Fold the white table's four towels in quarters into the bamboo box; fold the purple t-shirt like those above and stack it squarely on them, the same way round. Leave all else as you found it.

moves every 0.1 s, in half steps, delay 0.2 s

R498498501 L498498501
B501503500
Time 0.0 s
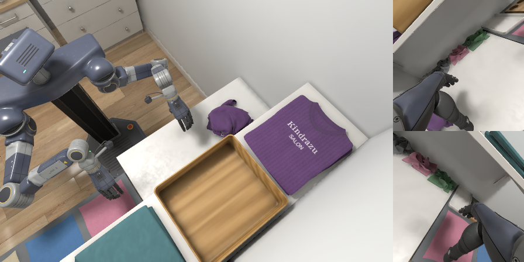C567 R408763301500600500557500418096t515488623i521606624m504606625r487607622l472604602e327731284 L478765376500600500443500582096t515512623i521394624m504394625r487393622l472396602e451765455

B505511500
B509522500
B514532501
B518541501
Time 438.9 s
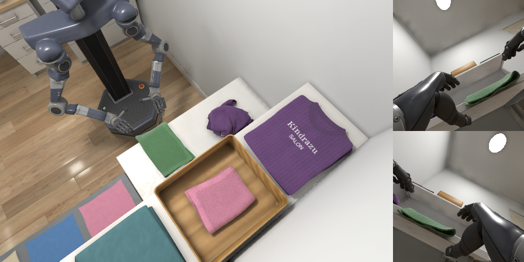C567 R408820384577509436506400493078t515500625i521593626m504594626r487595622l473594607e298809422 L446820411534509407495600508079t515500625i521405626m504406626r487405622l472406607e443811529

R526498480t500502500i500499500m500499500 L506498467t500503499m500502500
R529498476t500508500i500496500m500497500r500496500l500499500 L505496462t500500499i500502499m500504499r500503500l499502501
R529498476t500500499i500499500 L506496460t500500499i500502499e486512466
R527498476t500498500m500497501r500497500l499501500 L506498460t500497500i500503500m500504500r500503500l500503501e488510464
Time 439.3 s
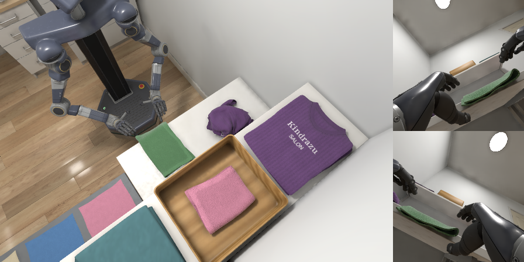C567 R413819380577509436506400493069t515507625i521589626m504591625r487592622l473590609e303810420 L448820404534509407495600508073t515496625i521408626m504408626r487408622l473407608e442813523

R524498477500502500500 L505498464498500500500t500496500m500502500e496504466
R521496482t500498500i500499500m500498500 L505496470t500490500i500506500m500504500e501500469
R515496489r500499500 L503498480t500497500i500502500m500501500e503500478
R508498494t500503500i500497500m500496500r500496500l500497500 L500498490t500491500i500505500m500504500r500504500l500503500e503498488
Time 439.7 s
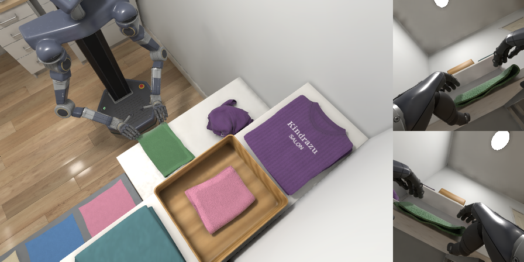C567 R418819375576509436506400493067t515506625i521588626m504589626r487589622l473589609e308811419 L449819396534509406495600508068t515494625i521411626m504412625r487411622l472410609e440814517

Ri500499500m500499500 Lt500499500i500501500m500501500e501498496
R500496502t500509500i500496500m500497500r500495500l500495500 L500496502t500493500i500504500m500502500r500506500l500505500
R497494503t500504500i500496500m500495500r500496500 L499494504t500501500m500503500r500503500
R497494503t500504500r500495500l500495500 L497494505t500497500m500501500r500505500l500505500
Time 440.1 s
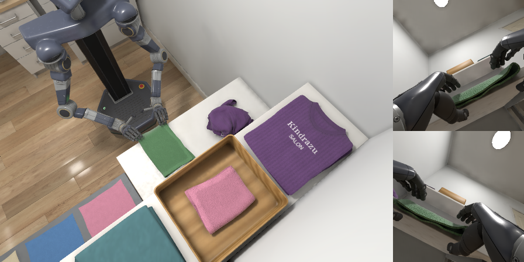C567 R421819373576509436506400493063t515508625i521586626m504586625r487585622l473586609e310811418 L449819393534508406496600507056t515486625i521415626m504415625r487415622l473413609e441814514

R497496503t500503500i500496500m500495500r500495500l500496500 Lt500490499i500506500m500504500r500505500l500504500
R497496503i500495500m500495500r500495500l500496500 L497496503t500497500i500505500m500505500r500505500l500505500
R497496503t500504500i500495500m500495500r500495500l500496500 L499496504t500498500i500505500r500505500l500504500
R497496503t500504500i500495500m500495500r500495500l500495500 L499496504t500499500i500505500m500505500r500505500l500506500
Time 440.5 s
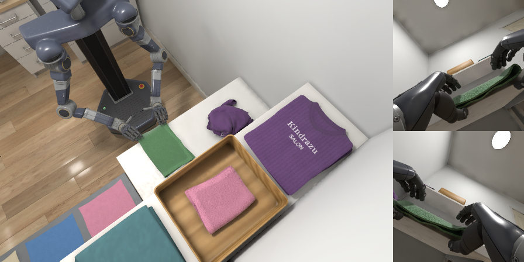C567 R420818373576509436506400493051t515514625i521581626m504580625r487579622l473581609e309811418 L449818393534508406495600507045t515480624i521421626m504418625r487421622l473419609e440814515

R499496504t500504500i500494500m500495500r500495500l500495500 L497496503i500505500m500505500r500505500
R499496504t500504500i500494500m500495500r500494500l500495500 L497496503t500497500i500506500m500505500r500505500l500505500
R497496503t500504500i500494500m500495500l500496500 L497496503t500497500i500505500m500505500r500504500l500504500
R497496503t500505500i500494500m500495500r500495500l500495500 Lt500497500i500506500m500505500r500505500l500505500
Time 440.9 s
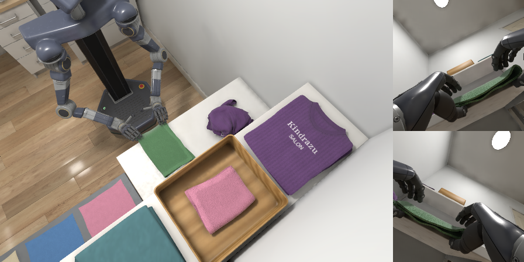C567 R420817374576509436506400493040t515519625i521574626m504573625r487573622l473575609e309811418 L449818394534508406495600507038t515479624i521427626m504425625r487427622l472426609e440814515

Rt500505500i500495500m500495500l500496500e501504506 L499496504t500496500i500505500m500505500r500504500l500504500
R500498502t500505500i500494500m500495500r500495500l500495500 Lt500496500i500506500m500505500r500506500l500505500
R497496503t500505500m500495500r500496500l500496500 L498496501t500496500m500505500l500504500
Rt500505500i500494500m500495500r500494500l500495500 L498496501t500496500i500506500m500505500r500506500l500505500
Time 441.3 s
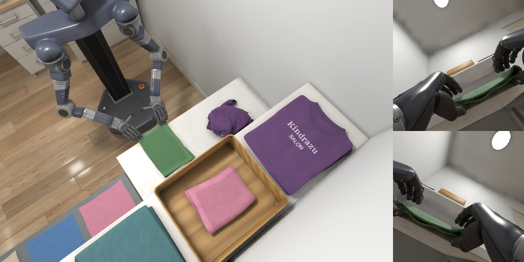C567 R420817374576509436506400493028t515524625i521567626m504567625r487567622l473569609e308811419 L449817394534508406495600507027t515475624i521434626m504431625r487433622l472431609e440814516

R498496501t500506500m500495500l500496500 L497496503t500496500i500504500m500505500l500504500
R500496502t500505500i500494500m500495500r500495500l500495500 Lt500496500i500505500m500505500r500505500l500505500
R499496504t499506500m500496500l500496500 L499496504t500496500m500505500l500504500
Rt499506500i500493500m500495500r500494500l500495500 Lt500495500i500506500m500505500r500506500l500505500
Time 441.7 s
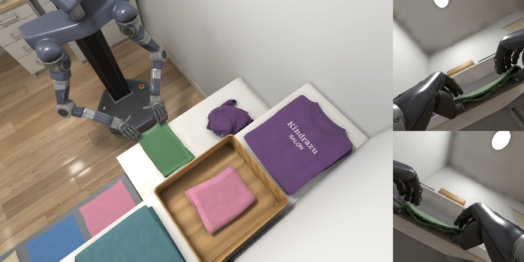C567 R420816374576509436506400493015t516530625i521560626m504561626r487561622l473564609e308811419 L448817394534508406496600507016t515470624i521440626m504437625r487439622l472437609e440814516

R497496503t500506500i500493500m500495500r500494500l500495500 L500496502t500495500i500506500m500505500r500506500l500505500
Rt500506500i500493499m500494500r500494500l500495500 Lt499495500i500507500m500505500r500506500l500505500
Rt500507500i500492498m500494500r500494499l500495500 L499498504t499495500i500507499m500505500r500506500l500505500
Rt500505499m500493499r500494499l500495500 Lt499494500i500508498m500505500r500506500l500505500
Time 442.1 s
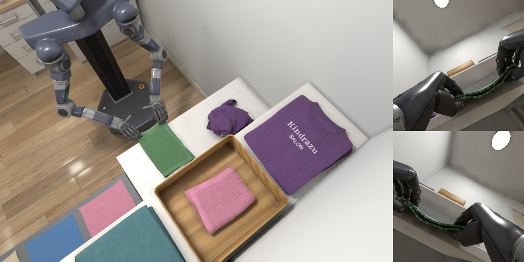C567 R419816375576509436506400493005t515535625i521554627m504556626r487554622l472557609e307811420 L448816395534508406495600507006t516465625i521445626m504443625r487446622l472443609e440814517

Rt500504498i500493498m500492498r500495500l500494500 L498498501t500495499m500506499l501505500
Rt501515495i499492497m500495497 Lt500496499i500504499m500507499l501504500
Rt502524492i499489496m500494496 Lt500493498i499504499m500506499
Rt503531489i498485494m501493495 Lt501483495i499508497m500504497
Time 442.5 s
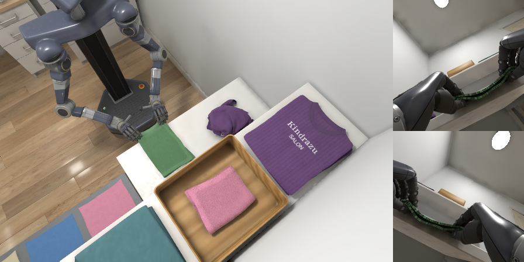C567 R419816375576509436506400493004t515533626i522552626m504552627r487548622l472551610e307811420 L448816395534508406496600507004t515466626i522448626m504447627r487452622l472449609e440814517

Ri498485494 Lt502475492i498512495m501505496
Lt502470489i498516494m501507496
Rt503529489 Lt502472489m501508496
hold
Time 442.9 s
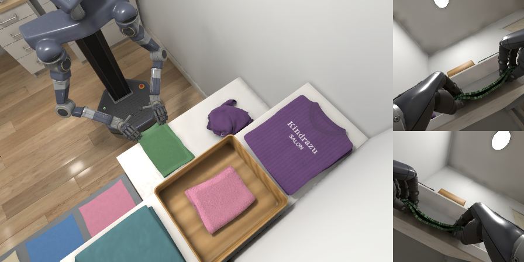C567 R419816375576509436506400493002t515536626i520552626m504554627r487547622l472549609e307811420 L448816395534508406495600507002t515464626i521447626m504447626r487452622l473451609e440814517

hold
hold
Le517492496
Le531486491
R500496502 L500496500e529486493
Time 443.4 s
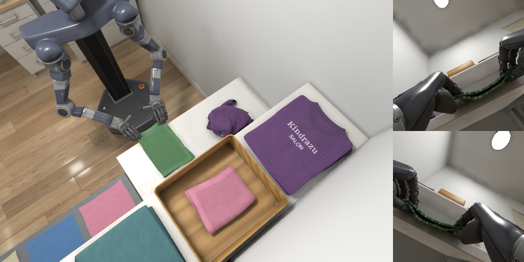C567 R419816375576509436506400493002t514536626i520552626m505554627r487547622l472549609e307811420 L448816395534508406495600507002t516464626i523448626m505447627r487453622l473451609e440814517

R500490500503500503500 L500490500504500501500e520488501
R500480500507500506500 L500480500509500504500e516490512
R500466500513500507500 L504466501514500510500e508494525
R501454496518500511500 L505454497519502513500e496500532
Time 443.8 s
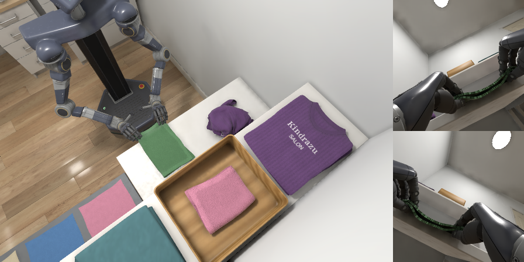C567 R420815375576510436507401492002t514536626i520552626m505554627r487547622l472549609e307811420 L448815395534510406495600508002t516464626i523448626m505447627r487453622l473451609e446812516

R504442493521500515500 L505444495523500514500e482506531
R506440493523500516500 L504440493523500514500e466514522
R506444493521500513500 L504446491521500513500t502472489
R507452489519500513500 L509452490518500513500e436528493
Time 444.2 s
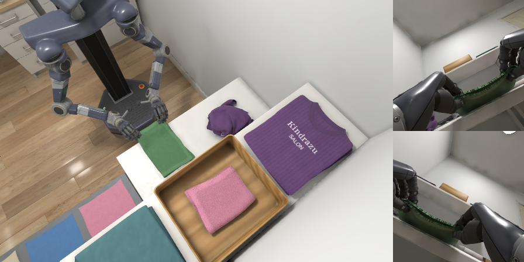C567 R421805373574528439517404477002t514535626i520551626m505553626r487547622l472549609e302812426 L449805393532528410485596525002t516464626i523448626m505447626r487453622l473451609e442813523

R505458489516500510500e544528554 L509458490516500510500e449522481
R504462493510500509500e530510513 L506464491512500509500e481510479
R506466493508500508500e506490460 L504468493511500507500e530492480
R506470493511498507500 L506470491511500507500
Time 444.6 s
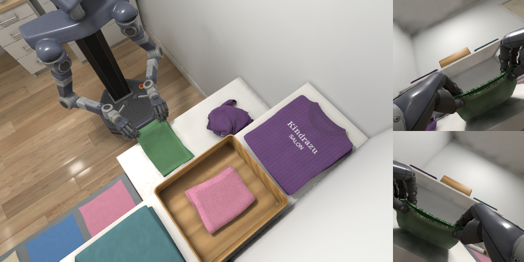C567 R422795371571542443525410464002t514535626i520551626m505553626r487547622l472549609e309817436 L451795391528543414476590537002t516465626i523448626m505447626r487453622l473451609e433817520

R506472491513500507500 L506470491511500507500
R508458485516502510500 L507458487516500510500
R510440484521500513500 L512440484521500515500
R512430484525498516500 L511428482525500516500
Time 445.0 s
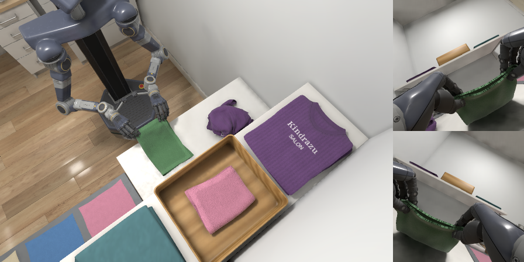C567 R423789369568551448531415457002t514535626i520551626m505553626r487547622l472549609e307809416 L453789389525552418471585544002t515465626i523448626m505447626r487453622l473451609e451809514

R514426485523500516500e529394383 L509426482523500516500e591398430
R512422486521500515500 L508422483521500513500
R510420484523500516500 L510420484521500513500
R510418486523500514500 L508420485523500516500
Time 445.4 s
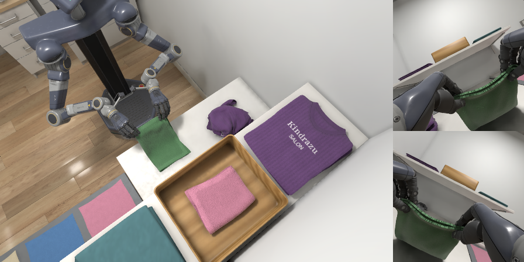C567 R426776365562565456539426445002t514535626i520550626m505553626r487547622l472549609e311792395 L455776385519566427462574556002t515465626i523448626m505447626r487453622l473451609e468793503

R509418488521500513500e536400453 L507418487523500516500e530400446
R508420492519500513500e534402463 L506418491519500513500e521402456
R505420497519500513500 L503418495518500513500
R500420500516500510500 L500420498516500512500
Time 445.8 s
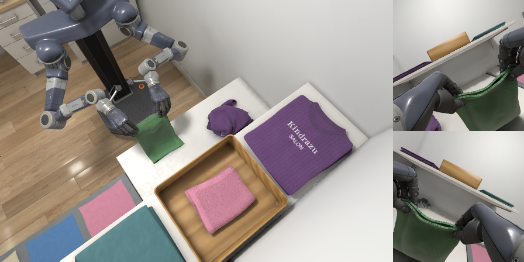C567 R428756362552580470548443433002t514534626i520550625m505553626r487547622l472549609e321765379 L457756382510580441454556569002t515465626i523449626m505447626r487453622l473451609e478766487

R500420502513500507500 L498420500512500509500
R500420500511500507500e528434495 L498422501511500507500e495432472
R500420500511500507500e525430500 L500422502511500507500e492430473
R498422501511500507500e526432502 L500420502511500507500e486432474
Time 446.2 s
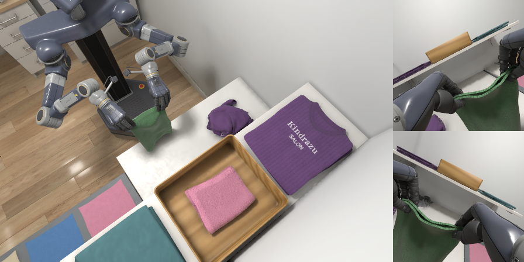C567 R429741362546586479551454427002t514534626i520550625m505552626r487547622l472549609e326753377 L457741381504586449450546574002t515465626i523449626m505447626r487453622l473451609e478754481

R500422502509500506500 L498420501509500506500e481432475
R498420501509500506500 L500420502509500506500
R497420503511500507500 L500422502511500507500
R499428504509500506500 L497428503509500506500
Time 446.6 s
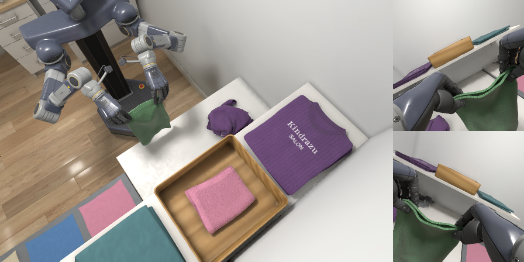C567 R428722362541590486554464424002t514534626i520550625m505552626r487547622l472549609e334734379 L457722382498590457448536578001t515465626i523449626m505448626r487453622l473451609e474734475

R499438504507500506500 L497436503507500506500
R497452503505500503500 L497454503505500503500
R498470501503500503500 L497470503504498501500
R500486502 L500486502
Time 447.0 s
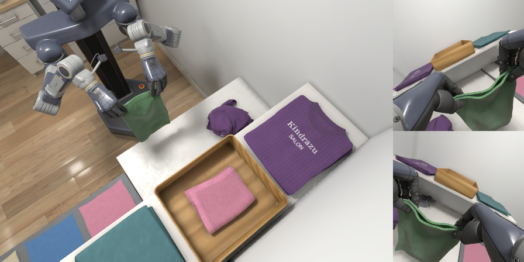C567 R428707363537593493556472422002t514534626i520550625m505552626r487547622l472549609e340722382 L456707382494593463447528580001t515465626i523449626m505448626r487453622l473451609e468723471

L500494502500500500500
R498498501
hold
hold
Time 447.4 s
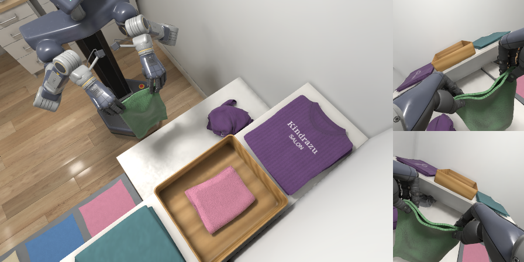C567 R428704363536593494556473422002t514534626i520550625m505552626r487547622l472549609e341721383 L456704382494593465446526580001t515465626i523449626m505448626r487453622l473451609e467721470

L500500502
hold
R500494502e506498499 L500494502e501492502
R500486502e506490499 L500486502e501484502
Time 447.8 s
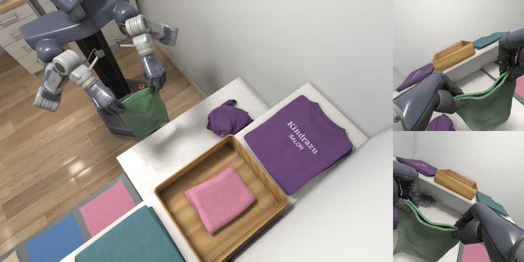C567 R428704363536593494556473422002t514534626i520550625m505552626r487547622l472549609e341721383 L456704382494593465446526580001t515465626i523449626m505448626r487453622l473451609e467721470

R499480504e504482499 L497478503e500480500
R497474503e502476499 L497474503e500476498
R497466503e502468500 L498466501e500468498
R498460501e502462500 L500460502e499462498
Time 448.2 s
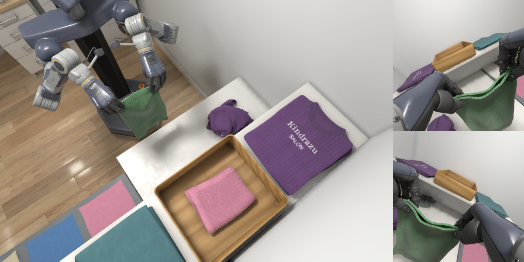C567 R428701363536593494556473422002t514534626i520550625m505552626r487547622l472549609e341717383 L456701382494593465446527580001t515465626i523449626m505448626r487453622l473451609e468717471

R500454502e503456503 L500454502e497458497
R500448502e507452504 L499448504e493454496
R499454504e505458503 L497454503e497458497
R499460504e504462501 L498460501e499462498
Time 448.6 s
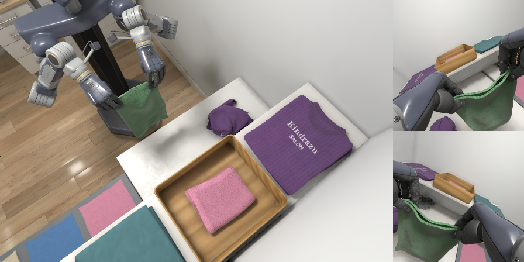C567 R428691362536593494556473422002t514534626i520550625m505552626r487547622l472549609e342707384 L457692382494593465446526580001t515465626i523449626m505448626r487453622l473451609e467707470

R498462501e502464499 L500462502e500464498
R498458501e502460500 L500458502e499460498
R498460501e502462500 L500460502e499462498
R499462504e502464500 L497462503e500464498
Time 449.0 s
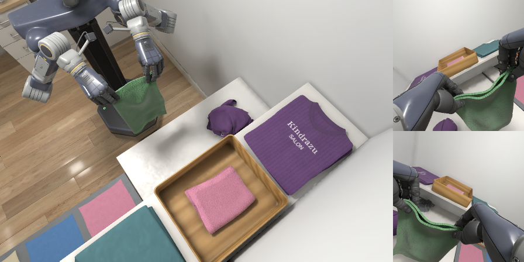C567 R428682362536593494556473422002t514534626i520550625m505552626r487547622l472549609e342698384 L457682382494593465446526580001t515465626i523449626m505448626r487453622l473451609e467698470

R499460504e504462501 L497460503e500464498
R500460502e502462500 L499460504e499462498
R498462501e502464500 L500462502e499464498
R498462501e502464500 L498462501e499464498
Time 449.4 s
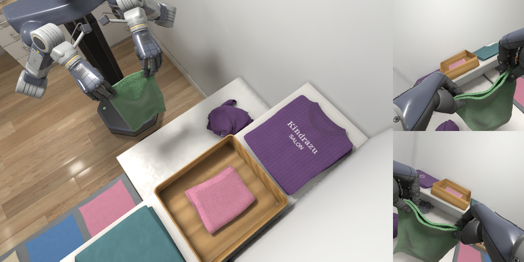C567 R428673363536593494556473422002t514534626i520550625m505552626r487547622l472549609e342690384 L456673382494593465446527580001t515465626i523449626m505448626r487453622l473451609e467690470

R497462503e502464500 L498462501e499464498
R497466503e502466499 L497464503e500466498
R499462504e504464501 L499460504e500464498
R500462502e504462501 L499462504e500464498
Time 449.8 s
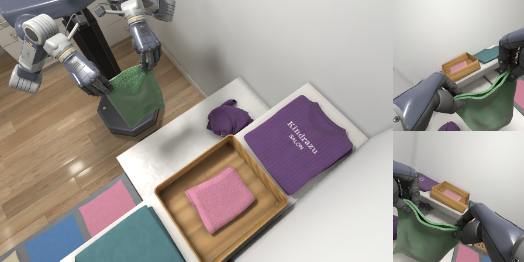C567 R428665363536593494556473422002t514534626i520550625m505552626r487547622l472549609e342682384 L456665382494593465446526580001t515465626i523449626m505448626r487453622l473451609e467681470

R500462502e502464500 L499464504e500464498
R498462501e502464500 L500464502e500464498
R497462503e502462500 L498462501e499462498
R497462503e504464501 L497460503e499464498
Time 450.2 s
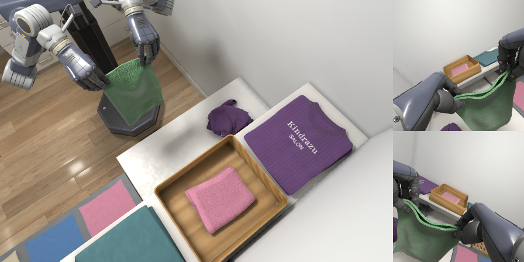C567 R428658362536593494556473422002t514534626i520550625m505552626r487547622l472549609e342676384 L456658382494593465446526580001t515465626i523449626m505448626r487453622l473451609e467675470

R497460503e504464501 L497460503e499464498
R499462504e504464501 L500462502e499464498
R500462502e504464501 L500464502e499464498
R500464502e502464500 L499464504e499466498
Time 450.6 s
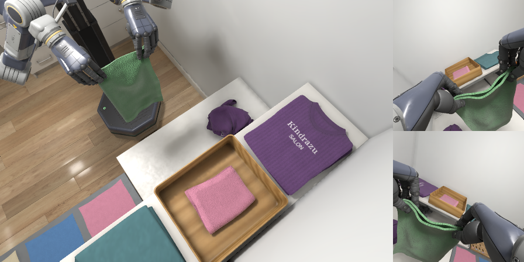C567 R428649363536593494556473422002t514534626i520550625m505552626r487547622l472549609e342665384 L456649382494593465446527580001t515465626i523449626m505448626r487453622l473451609e467665470

R497464503e502466500 L497464503e499466498
R497464503e502468499 L497464503e499466498
R497462503e504464499 L497462503e499464498
R499462504e504462501 L500462502e499464498
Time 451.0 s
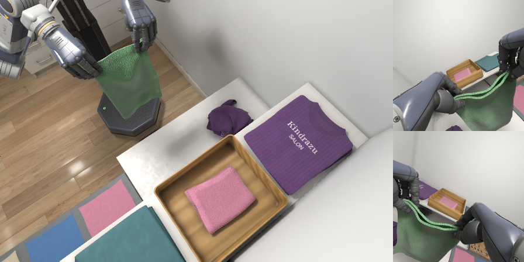C567 R428641363536593494556473422002t514534626i520550625m505552626r487547622l472549609e342657384 L456641382494593465446526580001t515465626i523449626m505448626r487453622l473451609e467657470

R500462502e504464501 L500462502e499464498
R498464501e502464499 L497464503e499466498
R497464503e502464499 L497464503e500466498
R497462503e502462500 L499462504e500464498
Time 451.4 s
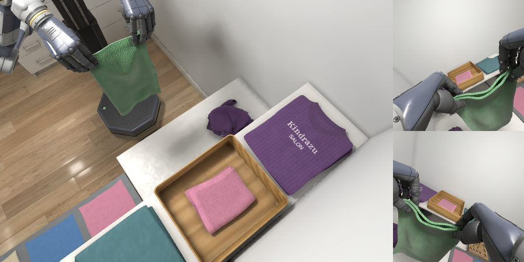C567 R428632362536593494556473422002t514534626i520550625m505552626r487547622l472549609e342649384 L456633382494593465446526580001t515465626i523449626m505448626r487453622l473451609e467649470

R499460504e504462501 L499458504e499462498
R498460501e504462501 L497458503e499462498
R497462503e502464499 L498462501e500464498
R497470503e499468496 L498470501e504468499
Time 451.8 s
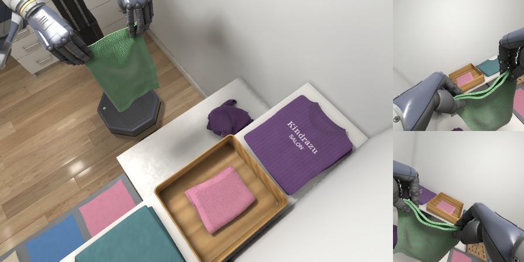C567 R428625362536593494556473422002t514534626i520550625m505552626r487547622l472549609e342643384 L457625382494593465446526580001t515465626i523449626m505448626r487453622l473451609e467643470

R500478502e500476498 L499478504e504476499
R500486502e502486500 L499486504e500486498
R498492501502500500500 Le499494498
hold
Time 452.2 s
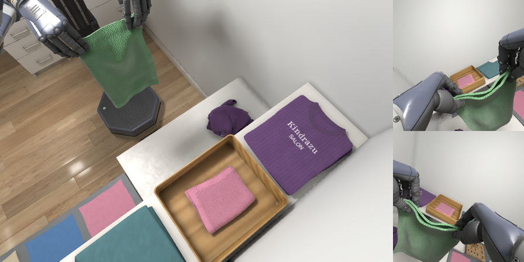C567 R428618362536593494556473422002t514534626i520550625m505552626r487547622l472549609e341635383 L456619382494593465446527580001t515465626i523449626m505448626r487453622l473451609e468635471

hold
hold
L497496503
hold
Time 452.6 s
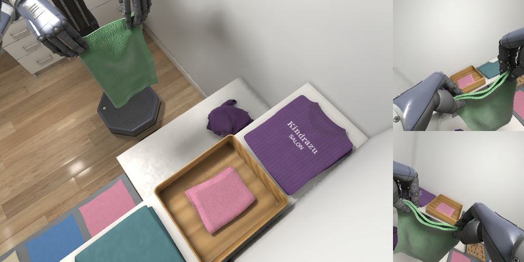C567 R428618362536593495556474421002t514534626i520550625m505552626r487547622l472549609e341635383 L457618382494593465446526580001t515465626i523449626m505448626r487453622l473451609e468635471

Le491516479
R499498504 Le484528465
Le480530462
Le479526466
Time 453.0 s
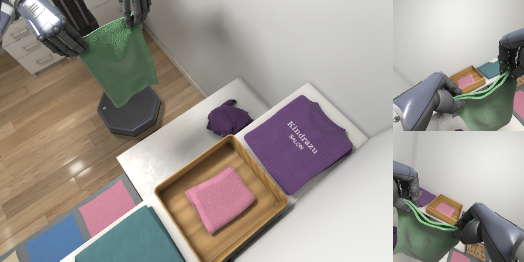C567 R428618363536593494556474421002t514534626i520550625m505552626r487547622l472549609e341635383 L456618382493593465446527580001t515465626i523449626m505448626r487453622l473451609e466638467

L497498503500500500500
hold
hold
L499498504
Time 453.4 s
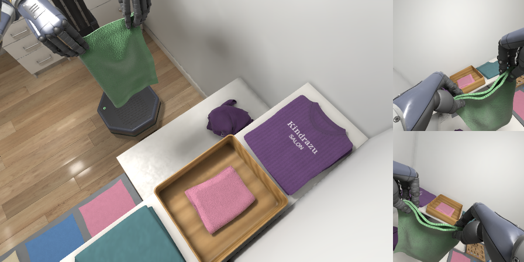C567 R428618362536593495556474421002t514534626i520550625m505552626r487547622l472549609e341635383 L456618382493593465446526580001t515465626i523449626m505448626r487453622l473451609e464641463

hold
hold
Re518514500
Re535528500
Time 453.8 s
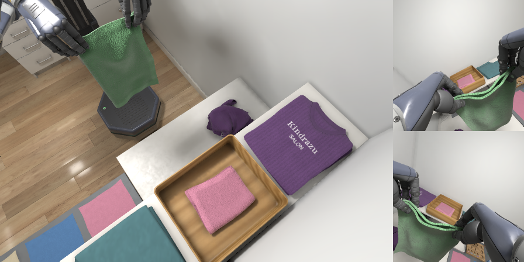C567 R428618363536593494556474421002t514534626i520550625m505552626r487547622l472549609e341635383 L456618382493593465446526580001t515465626i523449626m505448626r487453622l473451609e464641463

Re543530502
R499498504e538528505
Re528518505
hold
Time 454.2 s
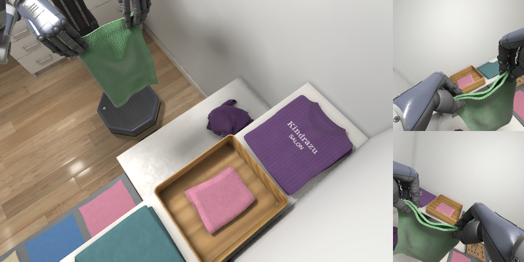C567 R428618362536593495556474421002t514534626i520550625m505552626r487547622l472549609e349641384 L456618382493593465446526580001t515465626i523449626m505448626r487453622l473451609e464641463

hold
hold
hold
B502500500
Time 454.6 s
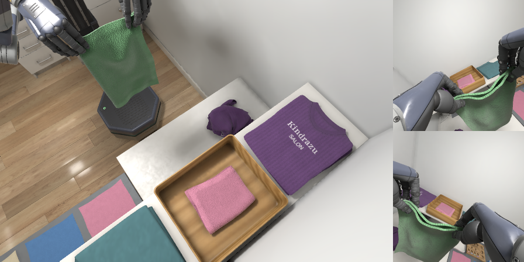C567 R428618363536593495556474421002t514534626i520550625m505552626r487547622l472549609e350642384 L456618382493593465446526580001t515465626i523449626m505448626r487453622l473451609e464641463

B506501500
B512501500
B517501500
B522502500
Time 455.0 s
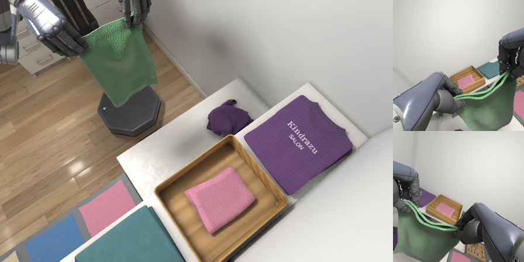C567 R429617362536593494556474421002t514534626i520550625m505552626r487547622l472549609e352641382 L457618381494593465446527580001t515465626i523449626m505448626r487453622l473451609e466641461

B527502500
B532502499
B535503499
B538503500
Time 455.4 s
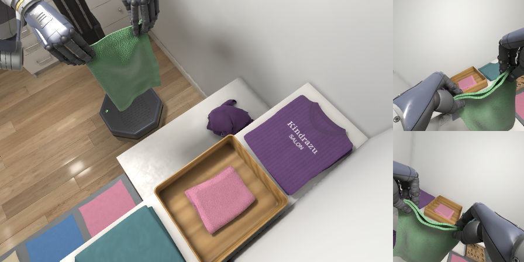C567 R436618353536593495556474421002t514534626i520550625m505552626r487547622l472549609e360642373 L464618372493593465446526580001t515465626i523449626m505448626r487453622l473451609e473641452

B542503500
B545503500
B547504500
B549504500
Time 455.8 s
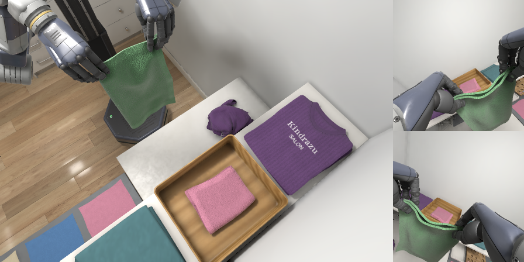C567 R445618341536593494556474421002t514534626i520550625m505552626r487547622l472549609e368641362 L474618361493593465446526580001t515465626i523449626m505448626r487453622l473451609e481641441

B550504499
B551504499
B551504500
B551504500
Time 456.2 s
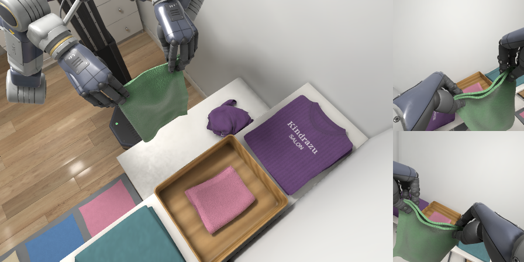C567 R459618324536593494556474421002t514534626i520550625m505552626r487547622l472549609e382641346 L488618343493593465446526580001t515465626i523449626m505448626r487453622l473451609e495641424

B550504499
B548504499
B546504500
B544503500
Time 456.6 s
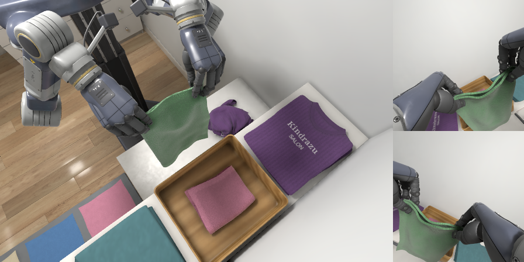C567 R475618304536593494556474421002t514534626i520550625m505552626r487547622l472549609e399641324 L504618324493593465447526580001t515465626i523449626m505448626r487453622l473451609e513641403

B541503500
B538503500
B534503500
B530502499
